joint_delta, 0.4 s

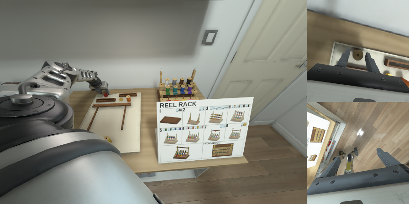R joints 101 71 -93 114 -84 95 -137, 387 -314 264, 0 0 -100, 0 -100 0, 110. L joints 63 74 -111 34 132 -35 -8, 350 768 49, 30 29 -91, 70 -71 1, 46. Torso joints 471. Base. Head 40 43. Camera 103 53 550, 56 47 -68, 64 -77 0

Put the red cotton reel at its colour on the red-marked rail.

L481490509484517502488500 B500500500
